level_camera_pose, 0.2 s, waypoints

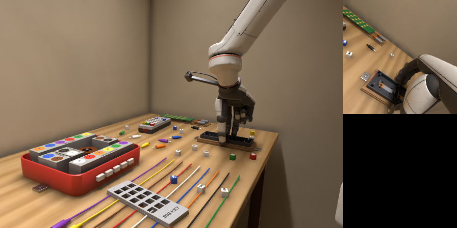R 198 247 832, 3 100 4, 49 -5 87, 69, tips 22 21 177, 34 111 178, 9 112 178, -15 58 87, -31 56 79. Base. Camera 281, 1 21 98, 100 -3 0
R549562458503600504549495587069t500500500i500500500m500500500r500500500l500500500 B500500500

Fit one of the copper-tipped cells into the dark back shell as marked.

R548555463503600504549495587069t500501500r500500505l501499505
